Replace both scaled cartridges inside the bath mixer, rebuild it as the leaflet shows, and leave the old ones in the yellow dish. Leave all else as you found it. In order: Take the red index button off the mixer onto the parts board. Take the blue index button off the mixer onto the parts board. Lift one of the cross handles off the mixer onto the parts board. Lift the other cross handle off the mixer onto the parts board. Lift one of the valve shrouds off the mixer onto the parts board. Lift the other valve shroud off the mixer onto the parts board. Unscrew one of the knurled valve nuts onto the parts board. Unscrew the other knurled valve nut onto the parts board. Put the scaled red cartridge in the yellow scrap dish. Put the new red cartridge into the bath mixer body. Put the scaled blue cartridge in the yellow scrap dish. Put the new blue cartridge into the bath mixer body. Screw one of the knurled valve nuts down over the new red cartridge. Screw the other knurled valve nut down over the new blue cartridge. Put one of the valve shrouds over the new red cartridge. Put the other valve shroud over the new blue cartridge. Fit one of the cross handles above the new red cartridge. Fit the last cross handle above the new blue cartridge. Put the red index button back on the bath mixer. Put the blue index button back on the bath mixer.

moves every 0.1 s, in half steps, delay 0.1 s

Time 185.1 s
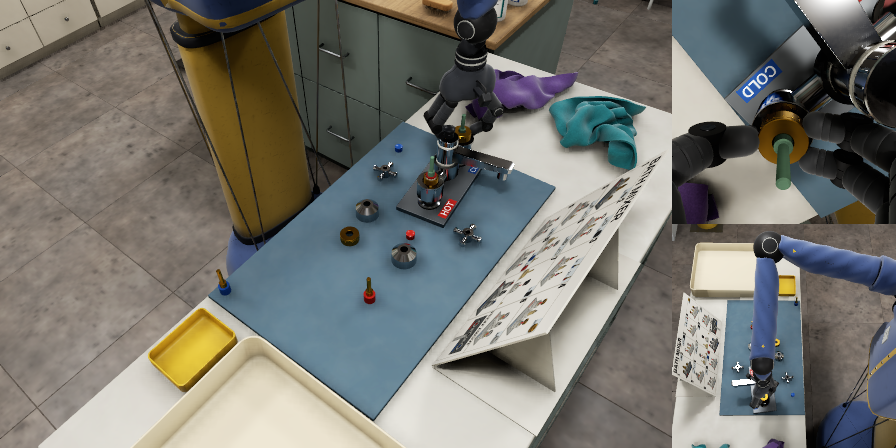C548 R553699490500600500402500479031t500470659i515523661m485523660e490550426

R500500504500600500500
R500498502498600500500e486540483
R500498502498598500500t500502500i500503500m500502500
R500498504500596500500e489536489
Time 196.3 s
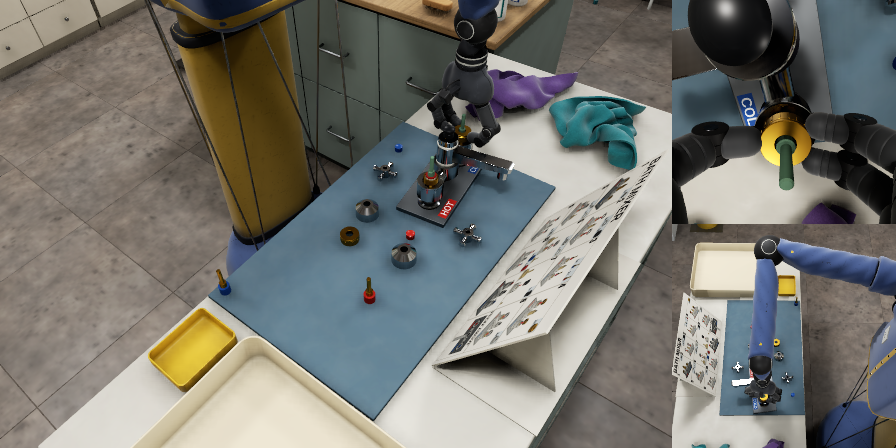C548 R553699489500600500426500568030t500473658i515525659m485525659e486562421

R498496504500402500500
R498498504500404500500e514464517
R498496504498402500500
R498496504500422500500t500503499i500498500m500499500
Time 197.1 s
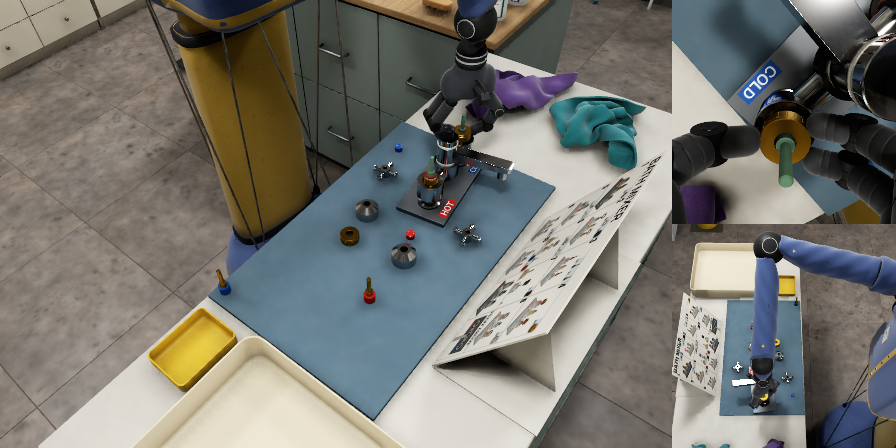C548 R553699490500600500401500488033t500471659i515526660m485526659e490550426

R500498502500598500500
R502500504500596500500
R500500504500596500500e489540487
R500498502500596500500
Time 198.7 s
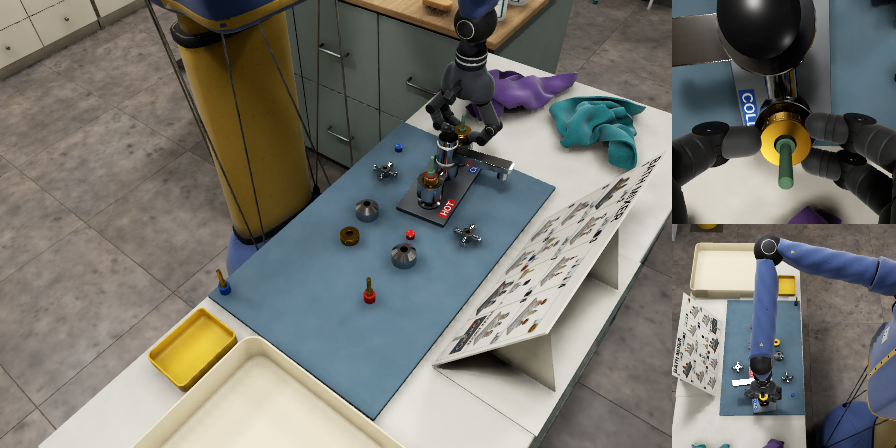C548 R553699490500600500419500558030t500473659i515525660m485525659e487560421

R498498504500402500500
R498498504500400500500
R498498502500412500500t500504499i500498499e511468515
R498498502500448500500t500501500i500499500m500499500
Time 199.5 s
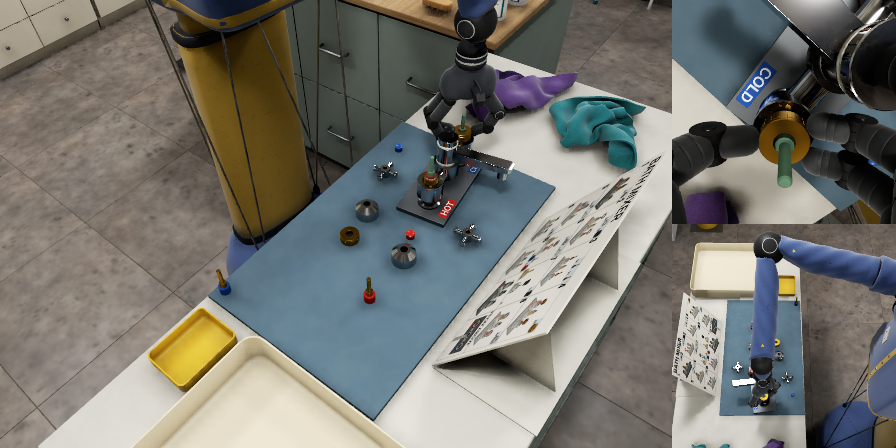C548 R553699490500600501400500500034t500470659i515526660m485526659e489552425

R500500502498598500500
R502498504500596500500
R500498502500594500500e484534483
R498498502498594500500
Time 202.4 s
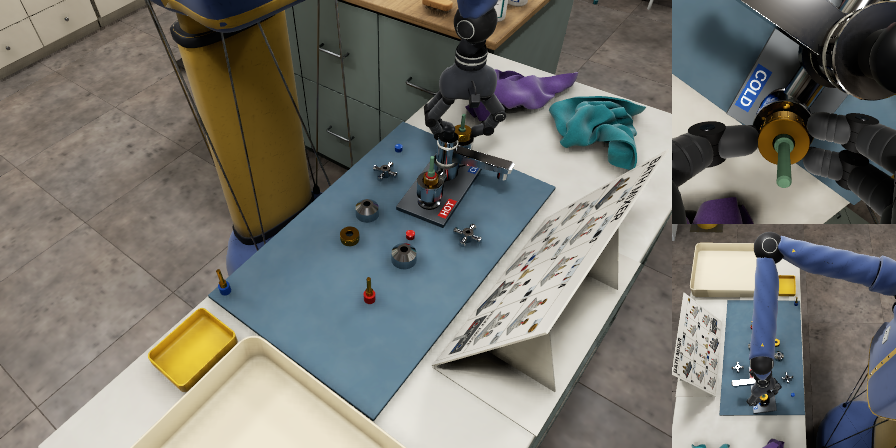C548 R553699490500600501401500513035t500470659i515527660m485527660e488554424

R500500504500596500500
R500500504500596500500
R500498502498596500500e491534491
R500498502498596500500
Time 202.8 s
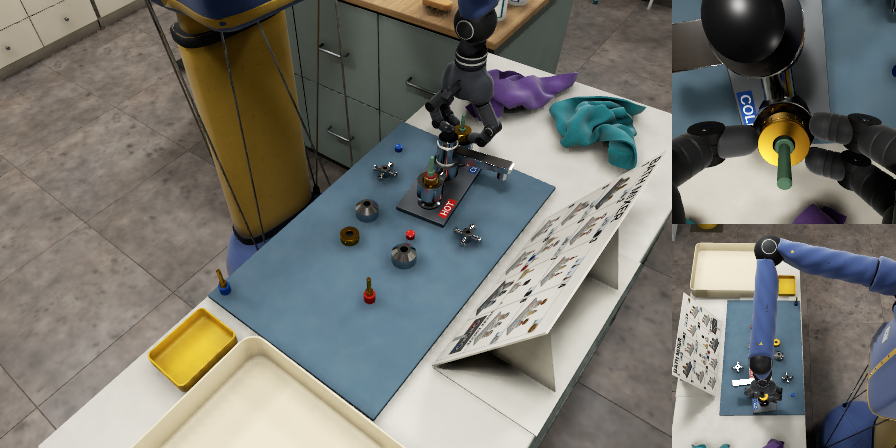C548 R553699490500600501435499576036t500469659i515528660m485528660e486562421

R500498504500584500500t500502499i500495500m500496500
R500498504500546500500
Rm500496500
Rt500503499i500501499m500501500
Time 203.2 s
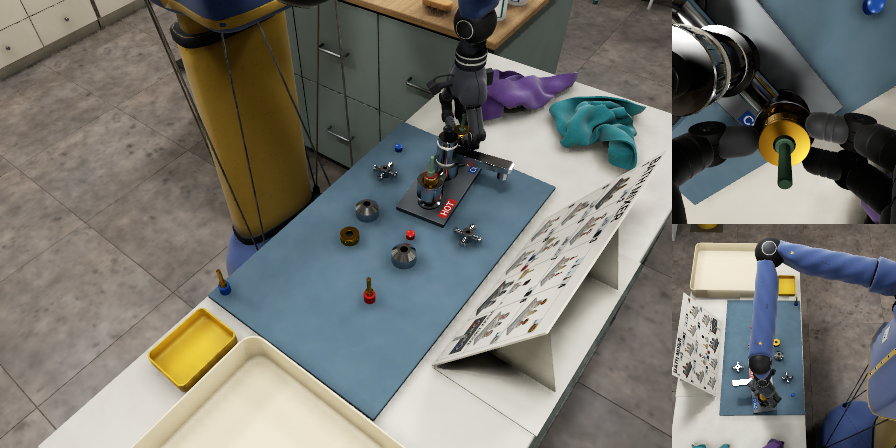C548 R553699490500600500477500597032t500470659i515525660m485525660e484568419

R500498502500486500500t500505499i500500499m500500499
R500498502500450500500t500506498i500499499m500499499e504480504
R500498504500416500500i500497499
R501498506498404500500t500506498i500496499m500497499
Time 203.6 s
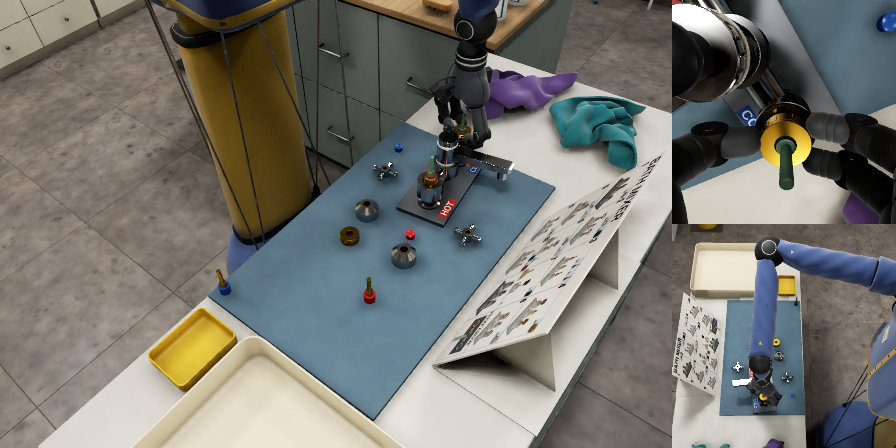C548 R553699489500600501446499584030t500472658i515525660m485525659e485564420

R501498506498404500500e513466513
R498496504500404500500
R498496504500404500500e509464511
R498498504500402500500
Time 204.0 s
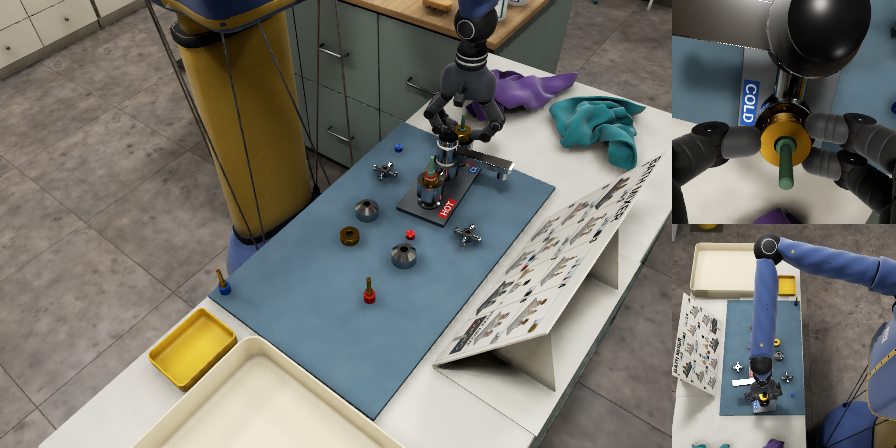C548 R553699489500600500406500535030t500472658i515525660m485525659e487558422

R498498504500400500500
R498498504500426500500t500502499i500499499m500499499e507474509
R498498502500468500500t500499500i500501500m500501500
R498498502500520500500t500498500i500502500m500502500
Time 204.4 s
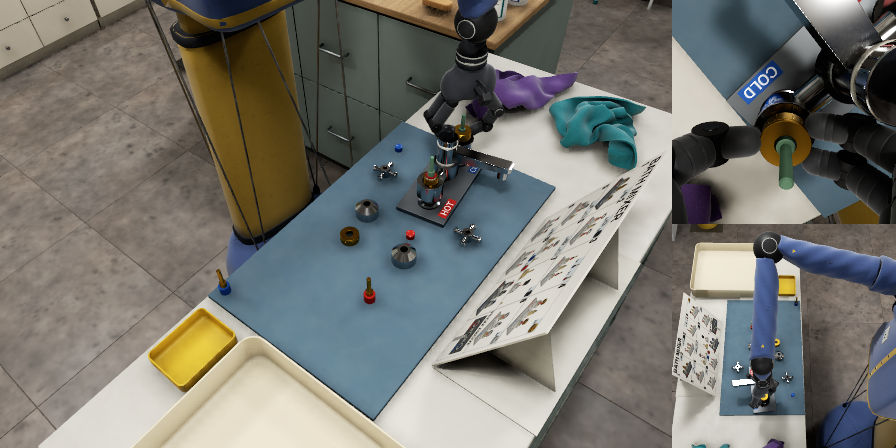C548 R553699490500600500403500475030t500472658i515525660m485525659e490551426

R498498502500568500500t500498500i500502500m500502500
R500498502500592500500e486536483
R500498502500598500500
R500498504500596500500
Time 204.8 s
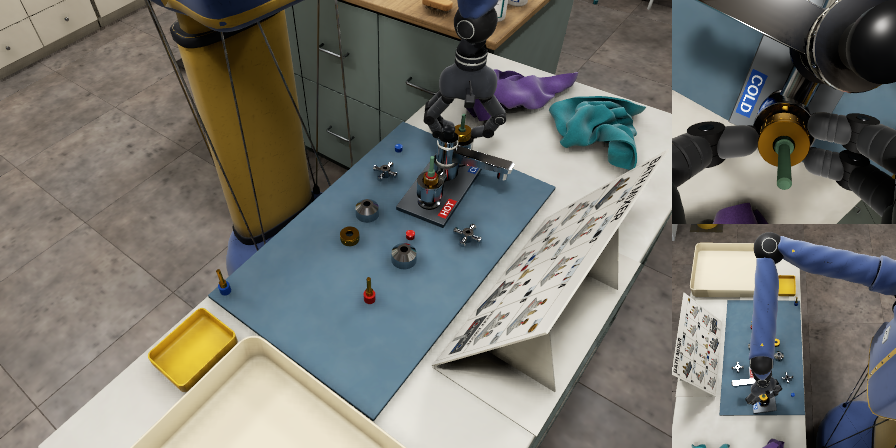C548 R553699490500600500403500526035t500469659i515527660m485527659e488555423

R500500502498596500500e489536487
R500500504498596500500
R500498504500596500500
R500498504500590500500t500505500i500497500m500498501e489536491
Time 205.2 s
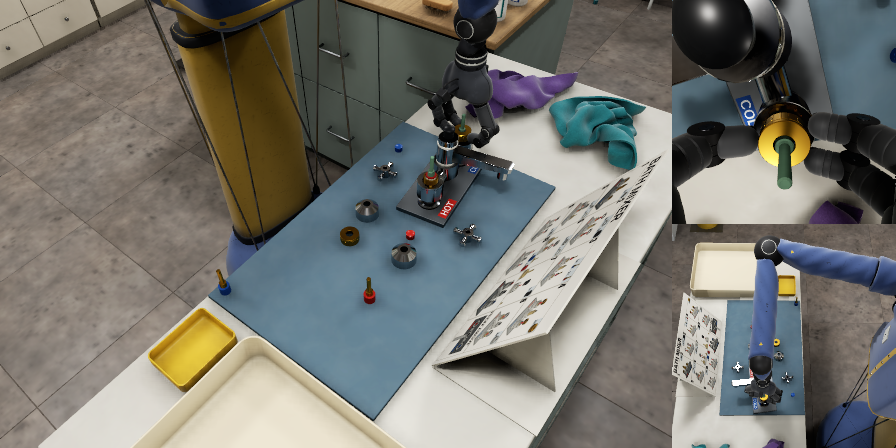C548 R553699490500600500445500584035t500470659i515527660m485527659e486563420

R500498502498558500500t500503499i500499500m500500501
Rt500505499i500498500m500499500
R498498504500502500500t500506498i500497499m500498499
R498498504500494500500t500505498
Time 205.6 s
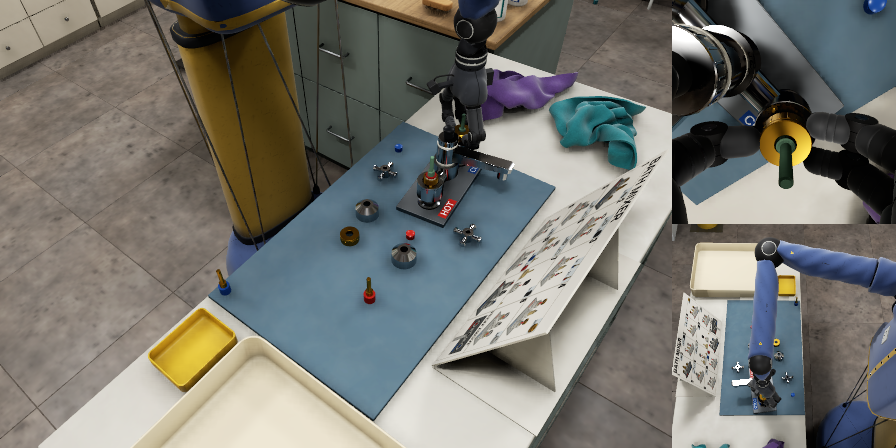C548 R553699489500600500477500597032t500472659i515526660m485526660e484567419

R498498504500462500500t500505498m500498499
R501498506500422500500m500498499e509474507
R501498506500404500500t500506498i500496499m500497499
R501496506500402500500
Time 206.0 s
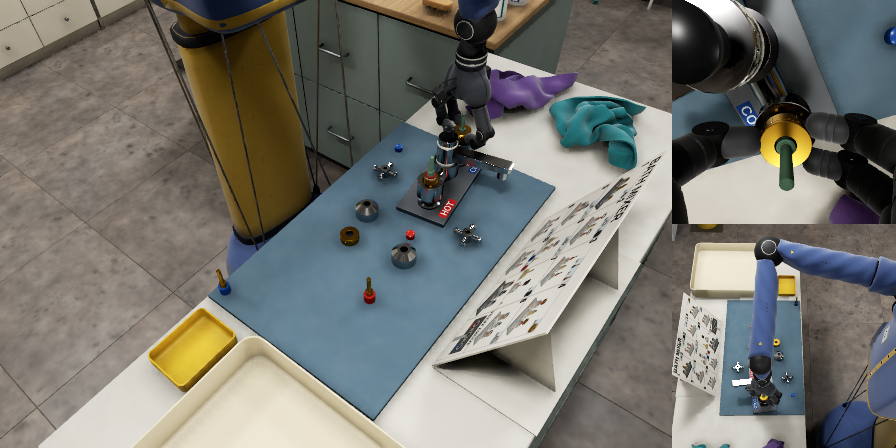C548 R553699489500600500443500582030t500473658i515525660m485526659e485565420

R498498504500402500500e513466515
R498498504500402500500
R498496504500400500500
R498496504500398500500e514462517
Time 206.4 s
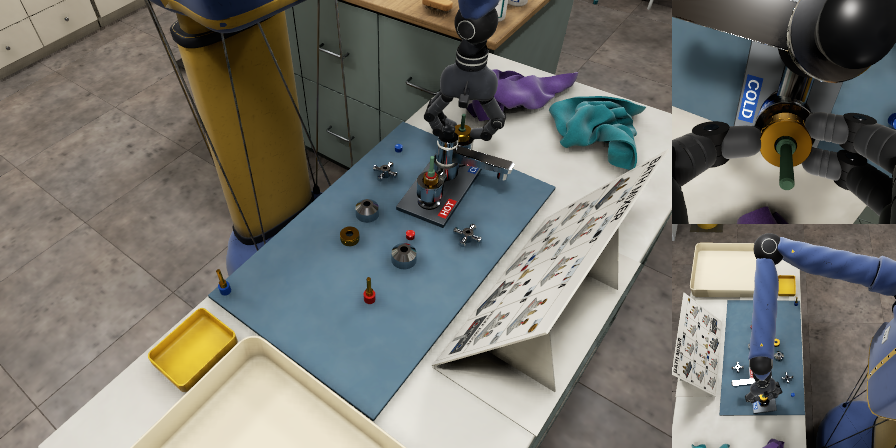C548 R553699490500600500403500524030t500473658i515525660m485525659e488557423

R498498504500414498500t500504499i500498499m500498500
R498498502500454498500t500501500i500499500m500499500
R498498502500502500500t500499500i500501500m500501500
R498498502500552500500t500498500i500502500m500503500
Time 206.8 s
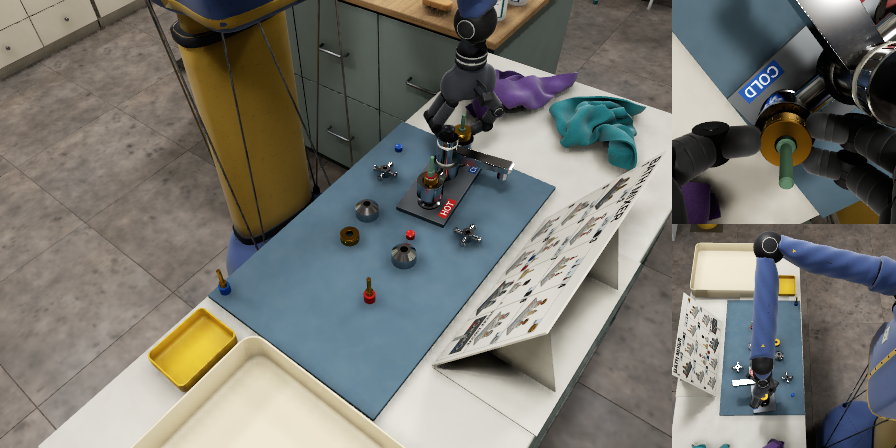C548 R553699490500600500403500477031t500472659i515525660m485525660e490550426

R498498502500584500500
R500498502500596500500m500502500e486536483
R500500502500596500500t500500499
R500498502498596500500
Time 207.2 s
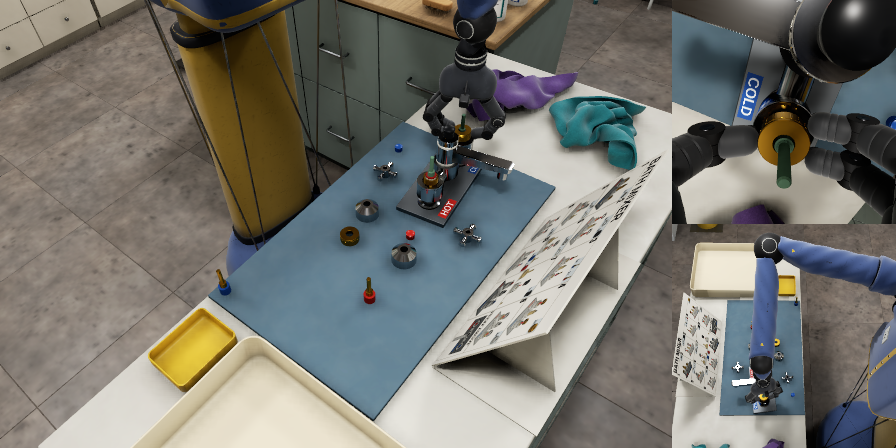C548 R553699490500600501407500538035t500470659i515527660m485528660e487557422

R500498504498596500500e489536487
R500498504500596500500
R500500504500596500500t500501500i500499500e489532489
R500500502500570500500i500496500m500496500
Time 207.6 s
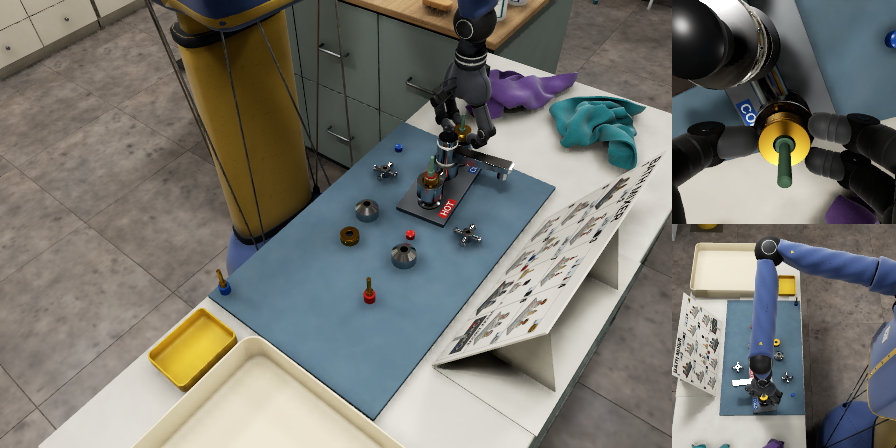C548 R553699490500600500456500590035t500470658i515527660m485528660e485564420

R500498504500530500500
Ri500501500m500499500
Rt500503500i500500499
R500498502498472500500t500505498i500499499m500500499
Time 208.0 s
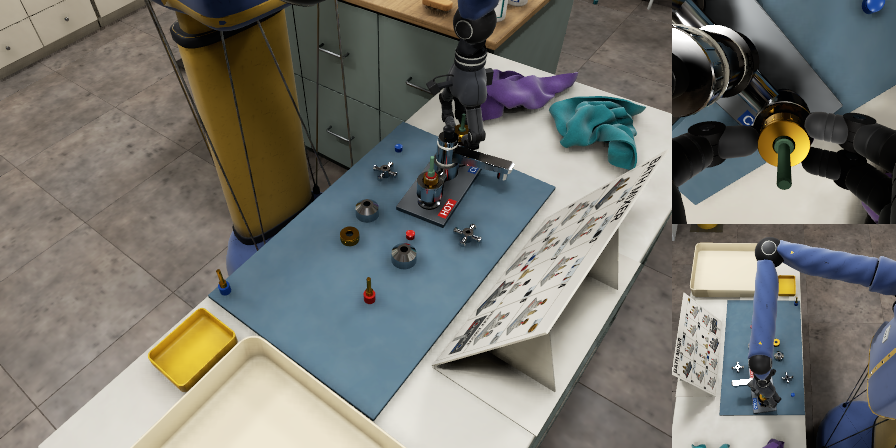C548 R553699490500600500477500597033t500470659i515525660m485525660e484567419

R500498502498432500500i500497499
R500498504500410500500t500505498i500496499m500497499
R501496506500404502500e513466513
R500496504500404500500t500505498i500496499m500497499
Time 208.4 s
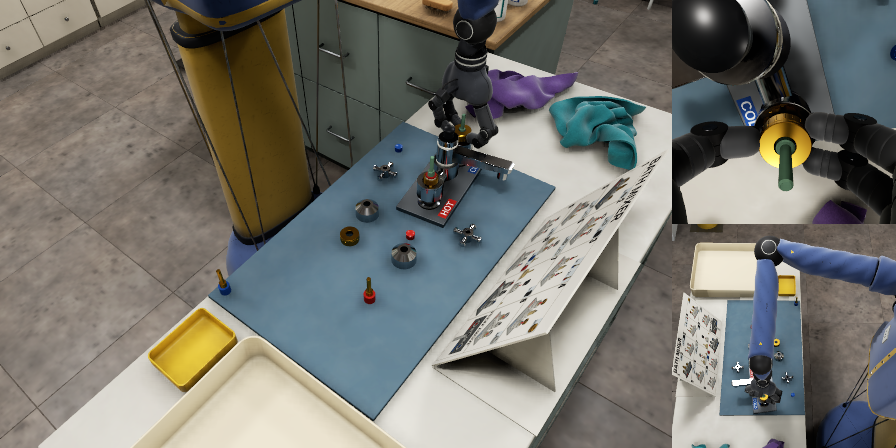C548 R553699489500600500433500574030t500472658i515525659m485525659e485564420

R500496504500404500500t500506498i500496499m500497499
R498496504500404500500e511464513
R500496504500402500500
R500496504500408500500
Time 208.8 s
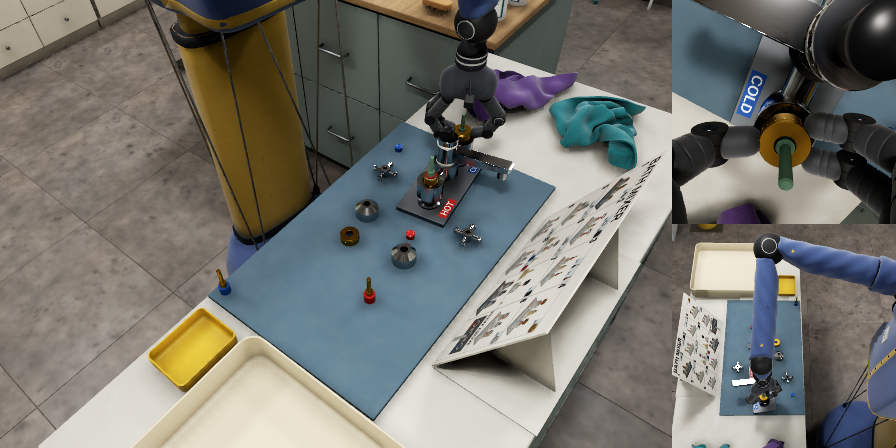C548 R553699490500600500400500510030t500472658i515524660m485525659e488555423

R498498504500442500500
hold
R498498502500498498500
hold
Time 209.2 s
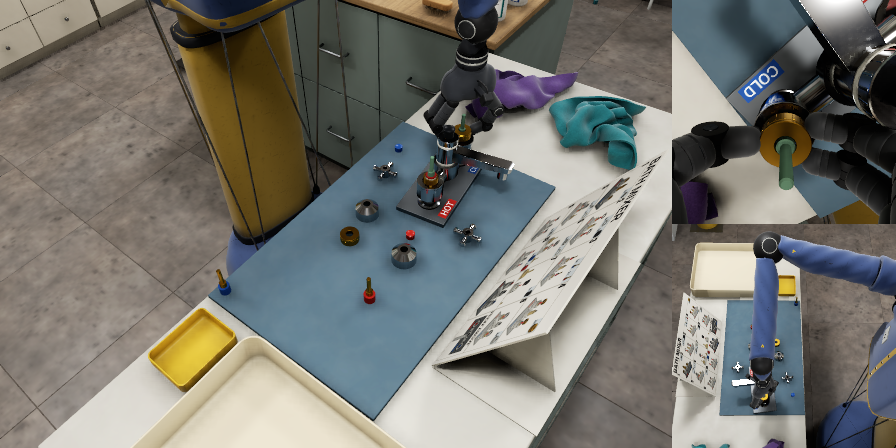C548 R553699490500600500403500475030t500472658i515524660m485525659e490551426

hold
Rt500504499
R500498502500508500500t500501500i500499500m500499500
R498498502500544500500t500499500i500501500m500501500e495514494
R498498502500582500500t500498500i500502500m500502500
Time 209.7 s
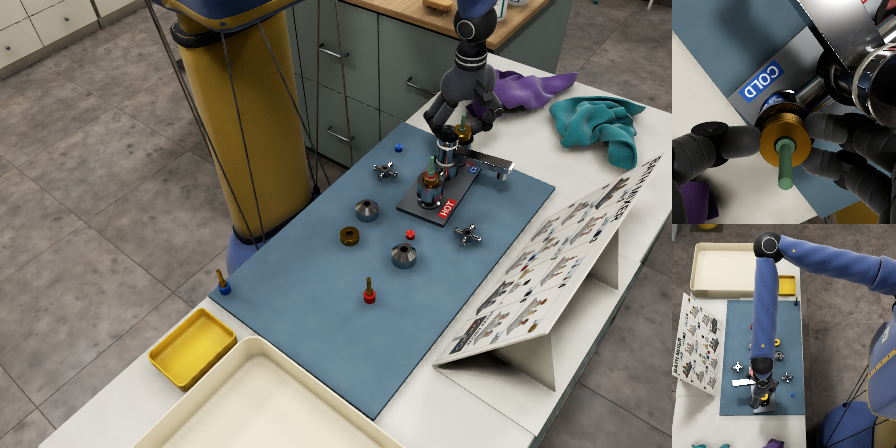C548 R553699490500600500402500481030t500472659i515525660m485525659e489552425

R500498502500596500500t500498500i500503500m500503500
R500498502498596500500i500502500m500502500
R500498502498596500500t500500499e491536489
R500500504500596500500
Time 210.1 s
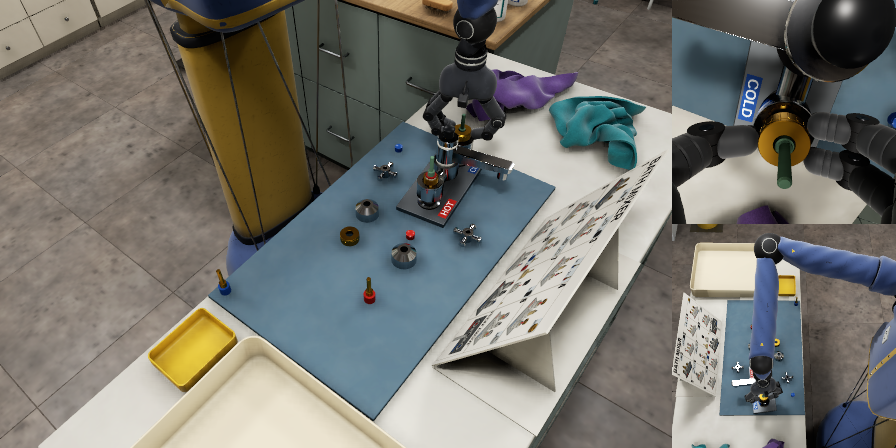C548 R553699490500600500409500541035t500469659i515527660m485527659e487558422

R500500504500596500500i500501500
R500498504500596500500e489532489
R500498502500580500500t500501501i500499500m500499501
R500498502500542500500t500503500m500499500
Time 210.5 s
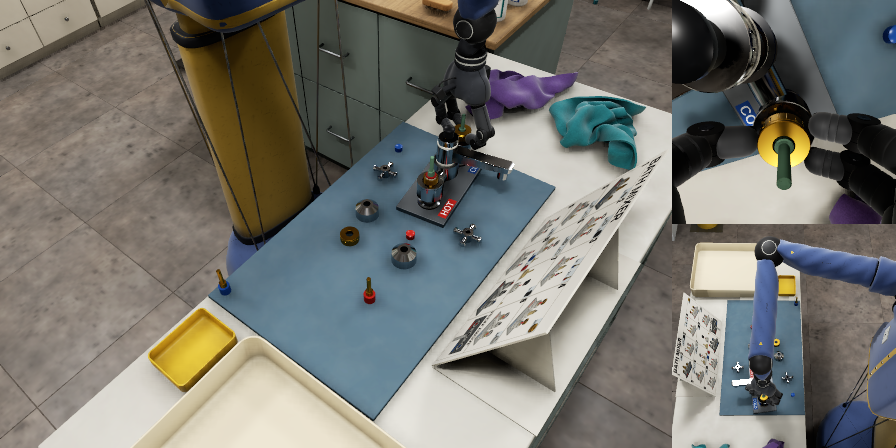C548 R553699490500600500460500592036t500470658i515528660m485527659e484566419

R498500504t500505499i500496499m500498499
Rt500506498i500496499m500497499
R500498504498482500500m500497499
R500498504498444500500t500506498i500496499m500497499
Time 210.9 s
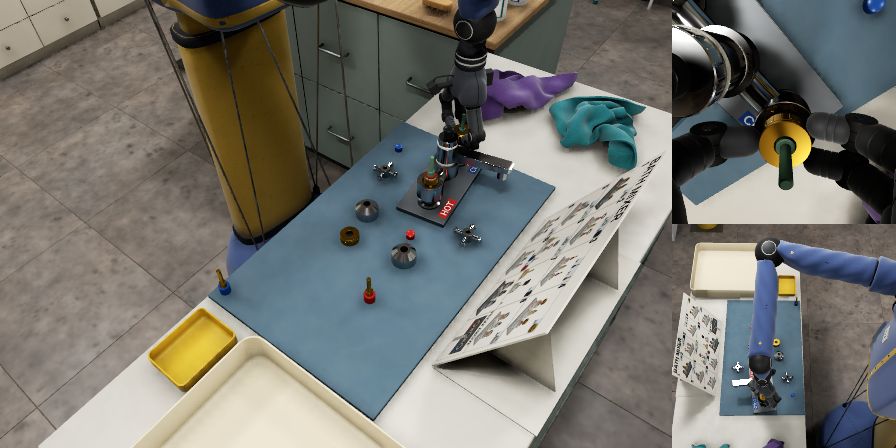C548 R553699489500600500476500597031t500472658i515525660m485526659e484567419

R501496506500414500500e511472511
R501496506500404500500m500497499
R500496504500404500500
R498496504500404500500e513466515
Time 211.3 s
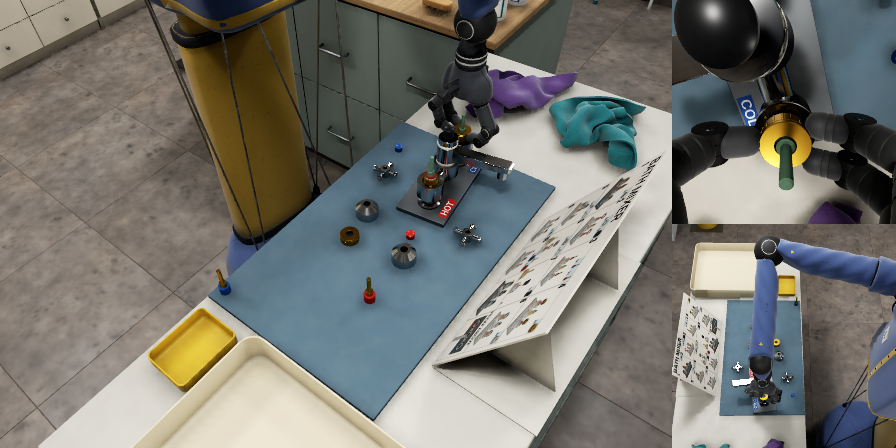C548 R553699489500600500430500572030t500472658i515525660m485525659e486562421

R498498504500402500500
R498498504500402500500
R498496504500402500500e516466519
R498498504500430500500t500502499i500499499m500499500
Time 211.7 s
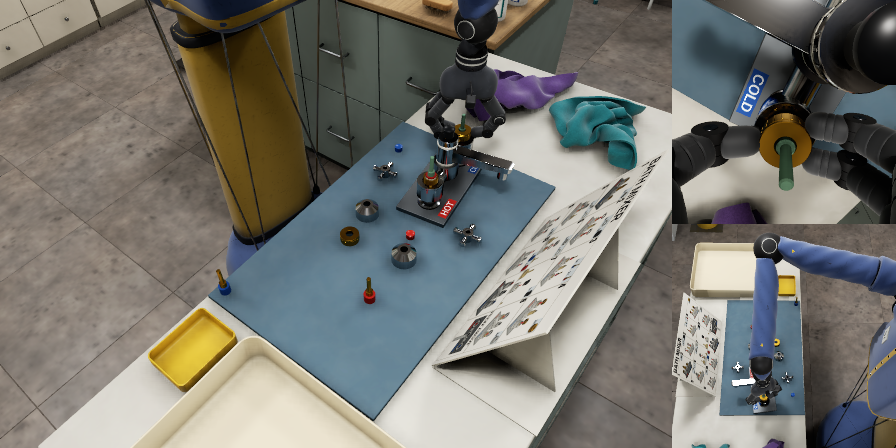C548 R553699490500600500400500506030t500472658i515525660m485525659e488554424

Rt500499500i500501500m500501500
R498498502500524500500t500498500i500502500m500502500
R498498502500570500500t500498500m500502500
R500498502498594500500e489538485
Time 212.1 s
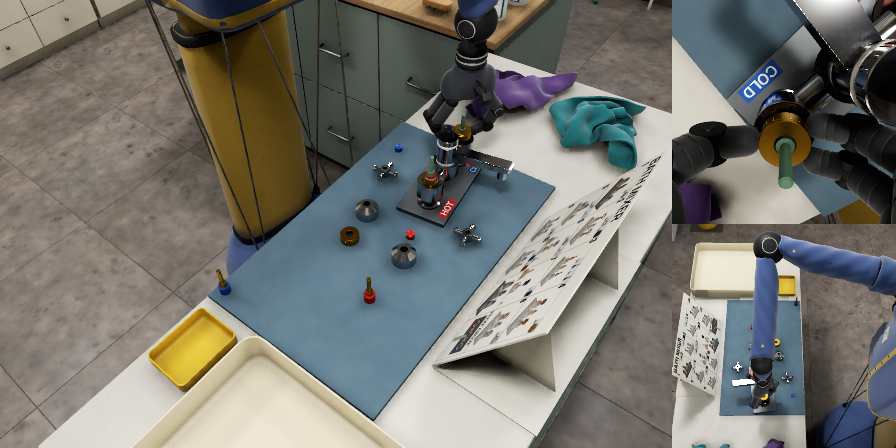C548 R553699490500600500401500483033t500470659i515526660m485526659e490552425

R500498500498598500500
R500498504500596500500
R500498504500596500500e484536483
R500500502498596500500t500501500i500501500
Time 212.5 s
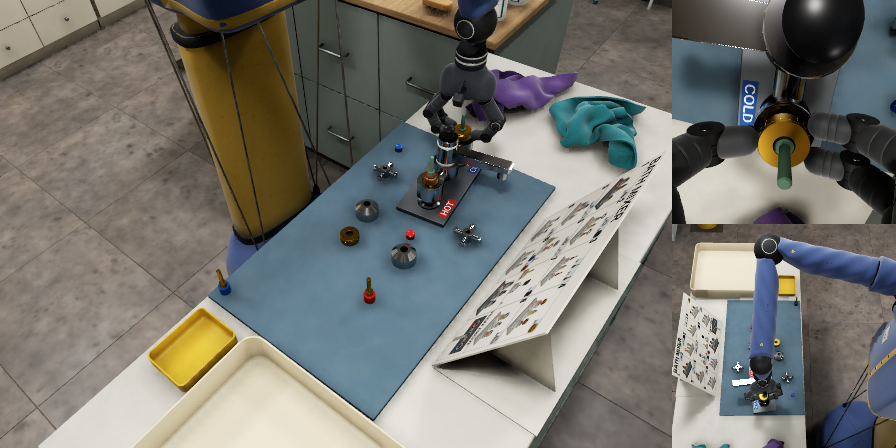C548 R553698490500600501415500552035t500469659i515527660m485527659e486560421

R500498504498596500500
R500500504500588500500t500506500i500496500m500497501e491532493
R500498502500554500500t500503499i500499499m500500501
Rt500504499i500498499m500499500
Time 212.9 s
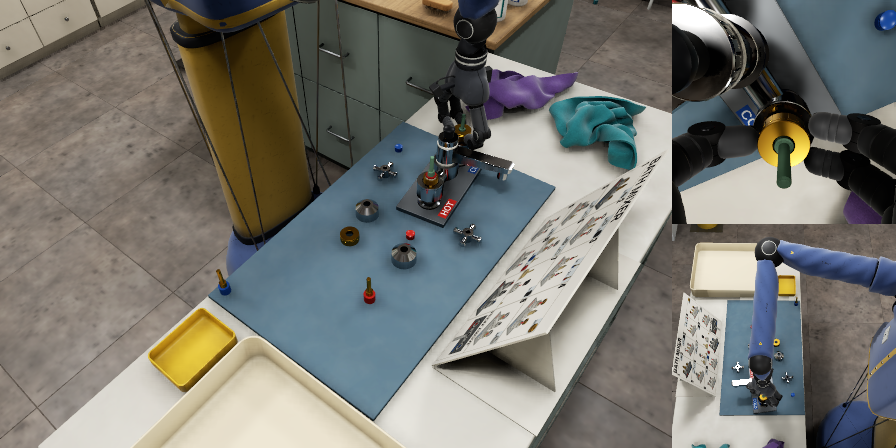C548 R553699490500600500469500595034t500470659i515527660m485527659e484567419

Rt500505498i500497499m500498499
R498498504500492500500i500496499
R498498504500458500500t500506498i500496499m500497499
R498498504498420500500i500496499m500497499
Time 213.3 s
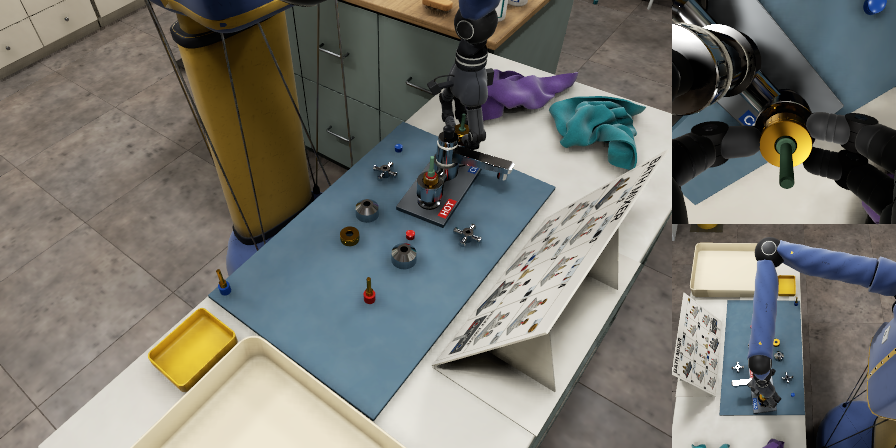C548 R553699489500600500476500597031t500472659i515526660m485526660e484567419

R501498506498404500500t500506498m500496499e513466511
R501498506500402500500
R501498506500400500500m500497499
R498498504500402500500e513464515
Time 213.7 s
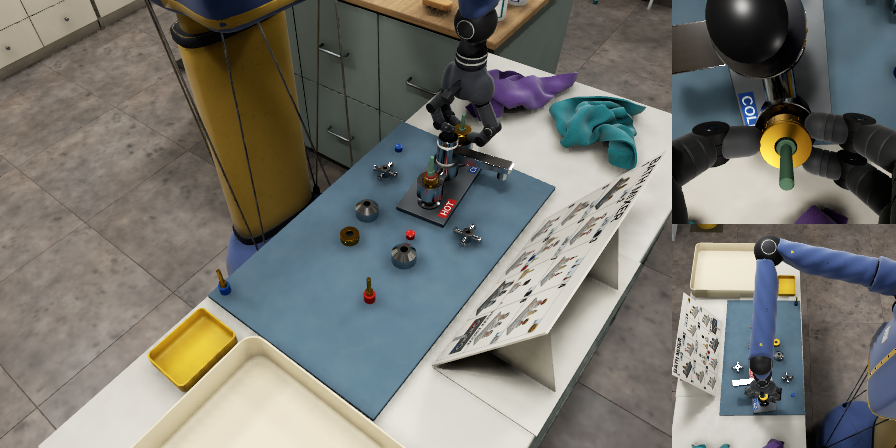C548 R553699489500600500422500563029t500473659i515524659m485525659e486561421

R498498504500402500500
R498498504500398500500
R500498504500416500500
R500498504500456500500
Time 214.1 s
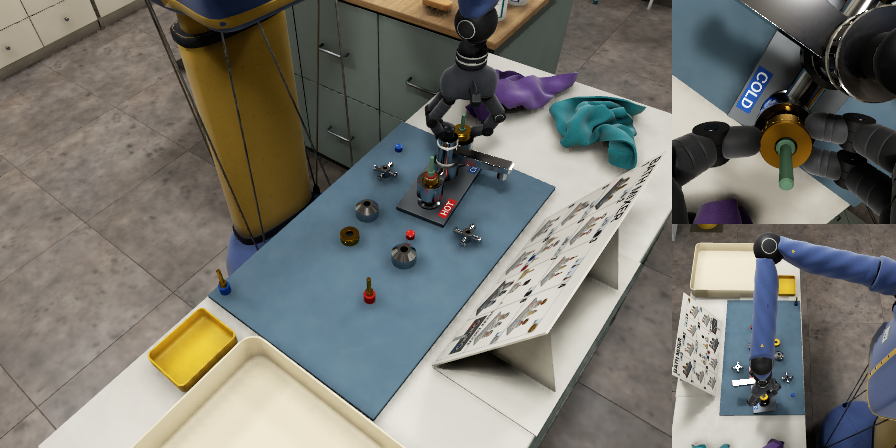C548 R553699490500600500400500494029t500473659i515524660m485525660e489553425

R500496504
R500492504
R500488504
R500484504
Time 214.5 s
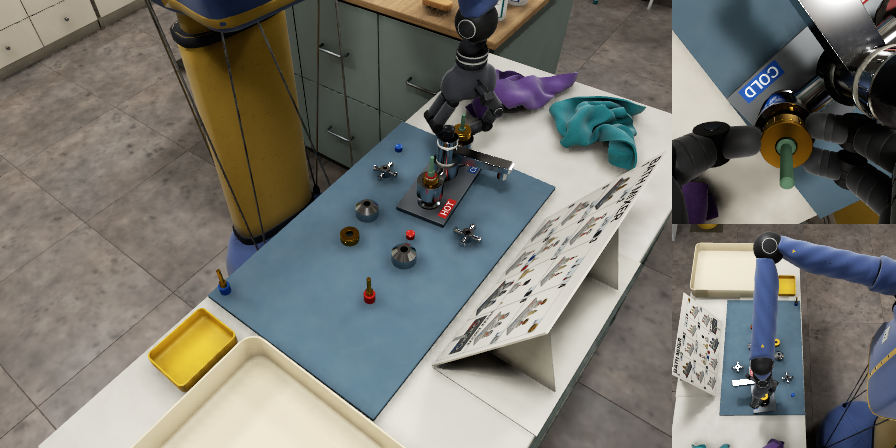C548 R553698490500600500403500475029t500473659i515525660m485525660e490551426

R500484504
hold
R502496502
hold
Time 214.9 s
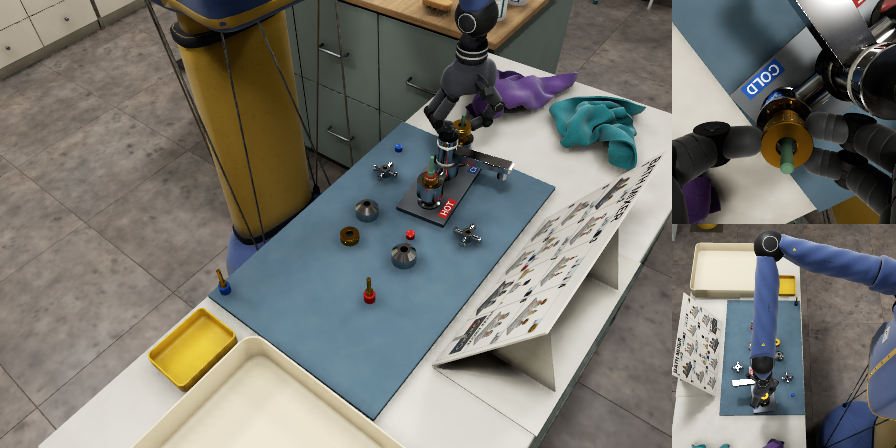C548 R553696490500600500403500475029t500473659i515525660m485526660e489549425

hold
R500468502e494476501
R500436502e484452498
R498410502e476440496
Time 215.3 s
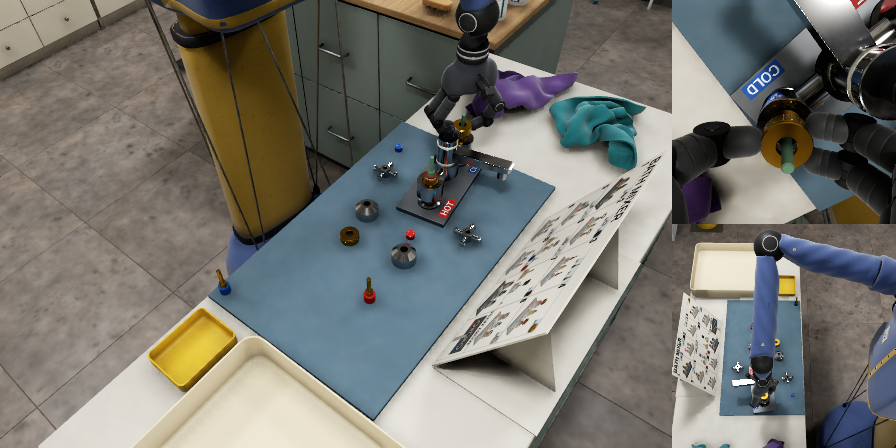C548 R553694490500600500403500475029t500473659i515525660m485526660e489547426

R496404496e469438495
R493412469e455438486
R488432439e441452475
R482462415e435472466
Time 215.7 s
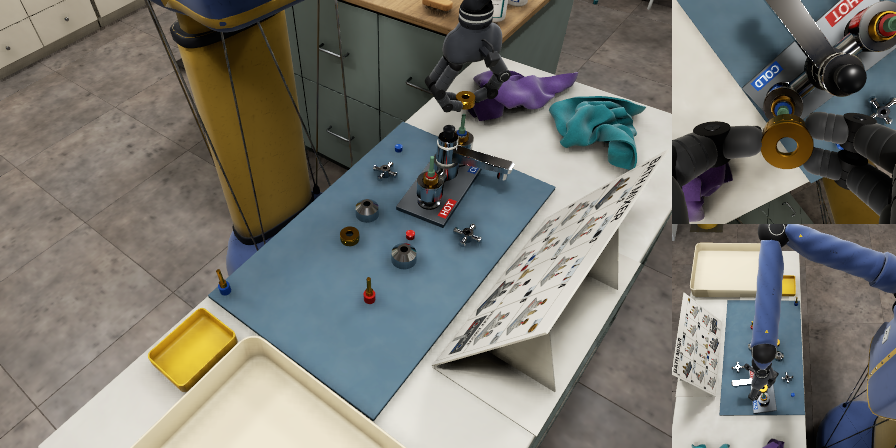C548 R552675487500600500403500475029t500473659i515525660m485526660e482533424

R479488402t500504498e434494460
R479514402e442510461
R477534408e453522466
R480546414e459532468
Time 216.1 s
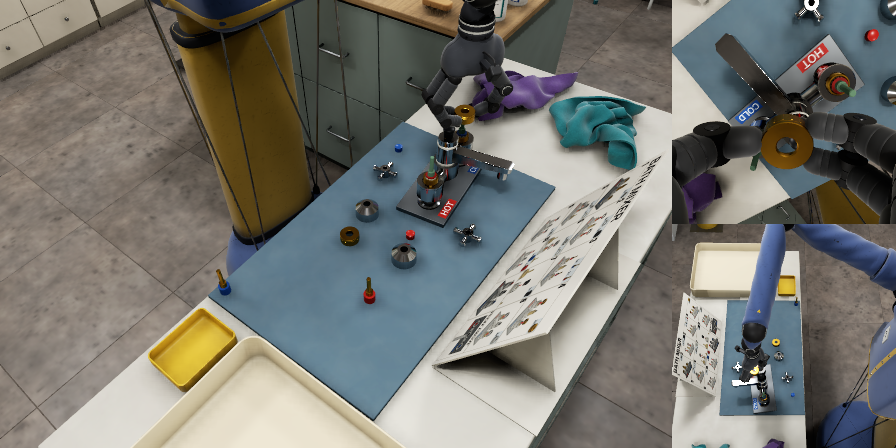C548 R548672466500600500403500475029t500473658i515525660m485526660e468530416

R480550416e463536469
R480554416e467536473
R480558418
R480558416
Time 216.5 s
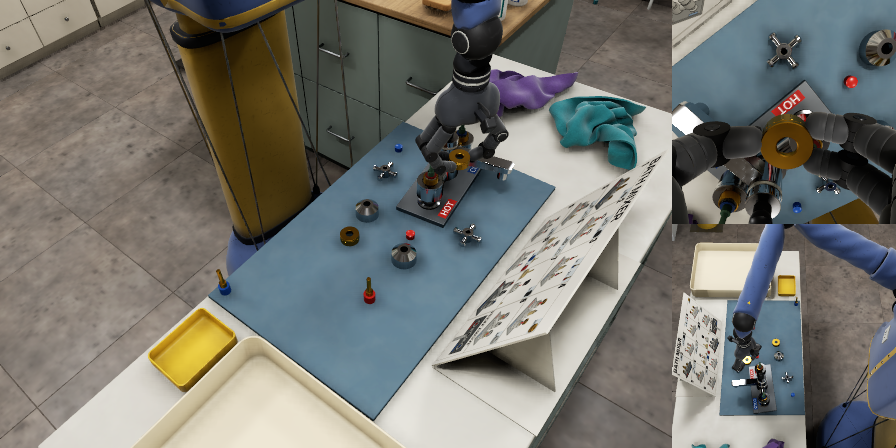C548 R544683446499600501403500475029t500473658i515525660m485526660e460537410

R480558418e463564469
R480556418e457572468
R478558418e466566475
R480558418e474554482
